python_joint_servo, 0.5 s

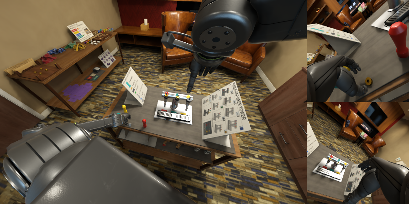R joints 149 9 -111 110 106 -67 94, 408 56 570, 0 0 -100, 100 0 0, 81, tips 13 -10 103, 18 89 104, 3 90 105, -11 90 102, -24 88 86. L joints -20 57 -20 102 5 -42 72, 366 408 63, 0 0 -100, -93 -38 0, 40, tips 12 -13 104, 20 -66 106, 5 -66 105, -8 -34 56, -18 -33 50. Torso joints 928. Base. Camera 120 40 774, 56 32 -77, 49 -87 0
right.servo_j([2.604, 0.152, -1.944, 1.920, 1.852, -1.165, 1.637])
right.gripper.move(0.081)
right.move_thumb(0.013, -0.010, 0.103)
right.move_index(0.018, 0.089, 0.104)
right.move_middle(0.003, 0.090, 0.105)
right.move_ring(-0.011, 0.090, 0.102)
right.move_little(-0.024, 0.088, 0.086)
left.servo_j([-0.349, 1.003, -0.351, 1.786, 0.082, -0.734, 1.259])
left.gripper.move(0.040)
left.move_thumb(0.012, -0.013, 0.104)
left.move_index(0.020, -0.066, 0.106)
left.move_middle(0.005, -0.066, 0.105)
left.move_ring(-0.008, -0.034, 0.056)
left.move_little(-0.018, -0.033, 0.050)
torso.move(0.928)
base.move(0.000, 0.000, 0.000)

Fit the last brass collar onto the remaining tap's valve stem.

left.servo_j([-0.305, 0.925, -0.384, 1.682, 0.038, -0.685, 1.234])
left.gripper.move(0.041)
left.move_index(0.020, -0.066, 0.105)
